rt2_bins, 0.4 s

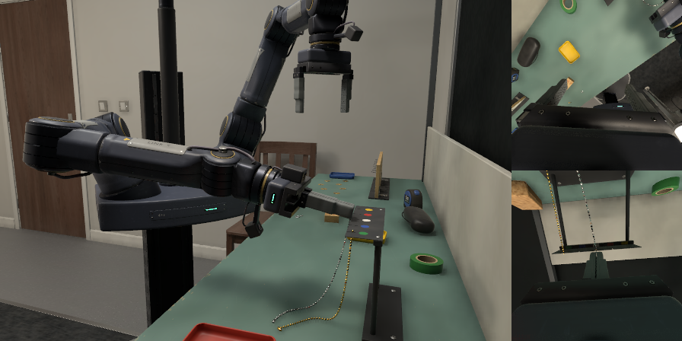R 696 117 164, 69 69 -21, -71 71 -1, 1. L 457 235 324, 0 0 -100, 0 -100 0, 110. Camera 1156 -255 328, -89 42 -17, 42 91 0

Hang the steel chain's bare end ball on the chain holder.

0 131 130 128 128 128 128 255 128 128 128 128 128 128 0
